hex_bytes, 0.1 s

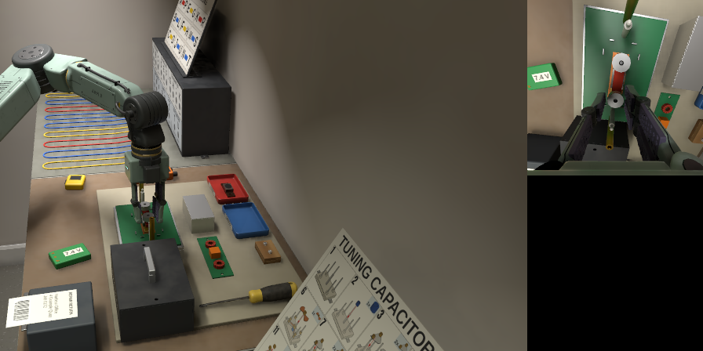R -212 655 1071, 0 100 0, 90 0 44, 31. Base. Camera 750, 3 45 89, 100 -7 0

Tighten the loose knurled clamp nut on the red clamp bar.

8017FB803801801544BDF800800800
